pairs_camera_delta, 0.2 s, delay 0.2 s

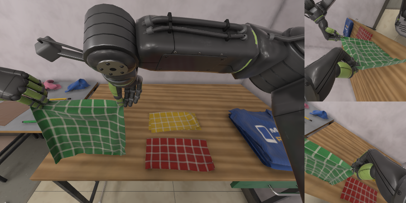R -95 4 355, -15 76 64, 1 -64 77, 0, tips 15 47 123, 23 53 126, 3 48 126, -12 47 122, -28 49 109. L -345 7 354, 8 40 91, -99 -10 13, 0, tips 12 -46 123, 22 -49 125, 5 -53 128, -13 -47 122, -28 -49 109. Base. Head 0 36. Camera 1295, 0 -80 -60

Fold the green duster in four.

R: position x=+0 y=+14 z=+20 rotation rx=+0.0 ry=+0.1 rz=-0.1 thumb thumb_x=+7 thumb_y=+34 thumb_z=-22 index index_x=-4 index_y=-27 index_z=-14 middle middle_x=+2 middle_y=-12 middle_z=-7 ring ring_x=+0 ring_y=+0 ring_z=+0 little little_x=+0 little_y=+0 little_z=+0 | L: position x=-1 y=+15 z=+20 rotation rx=+0.1 ry=+0.0 rz=+0.0 thumb thumb_x=+9 thumb_y=-37 thumb_z=-24 index index_x=-4 index_y=+22 index_z=-12 middle middle_x=+0 middle_y=+17 middle_z=-9 ring ring_x=+0 ring_y=+0 ring_z=+0 little little_x=+0 little_y=+0 little_z=+0 | base forward=+0 left=+0 turn_left=+0.0 | head pan=+0.0 tilt=+0.1
